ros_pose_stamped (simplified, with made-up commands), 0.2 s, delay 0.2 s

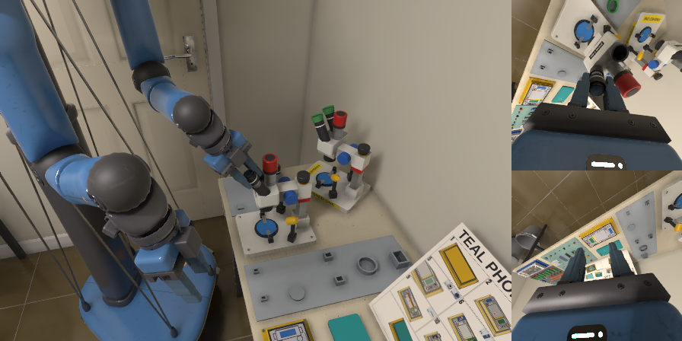R 396 -391 299, 32 0 -95, 0 100 0, 44. L 439 -74 252, 49 17 -86, 53 73 44, 28. Base. Camera 543 -684 801, -11 75 -65, 99 14 -1
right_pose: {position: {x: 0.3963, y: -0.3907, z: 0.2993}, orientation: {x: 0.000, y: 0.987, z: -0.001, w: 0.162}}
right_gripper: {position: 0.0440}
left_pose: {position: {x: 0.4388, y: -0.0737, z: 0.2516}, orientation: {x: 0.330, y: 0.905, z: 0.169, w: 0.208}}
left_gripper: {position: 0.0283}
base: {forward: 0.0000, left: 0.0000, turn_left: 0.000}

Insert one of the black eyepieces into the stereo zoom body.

right_pose: {position: {x: 0.3960, y: -0.3906, z: 0.2994}, orientation: {x: 0.000, y: 0.987, z: -0.002, w: 0.162}}
left_pose: {position: {x: 0.4451, y: -0.0703, z: 0.2400}, orientation: {x: 0.329, y: 0.906, z: 0.170, w: 0.206}}
left_gripper: {position: 0.0000}
base: {forward: -0.0001, left: 0.0001, turn_left: 0.000}
